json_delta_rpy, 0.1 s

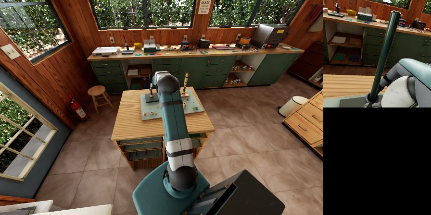R 754 -262 132, 40 27 -88, 56 -83 0, 11, tips 15 28 125, 15 63 125, 7 45 65. Base. Camera 7 127 723, 58 -39 -71, -56 -83 0

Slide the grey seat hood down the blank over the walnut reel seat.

{"arm": {"position": {"x": 0.0, "y": 0.0, "z": -2.7}, "grip": 0.00}}
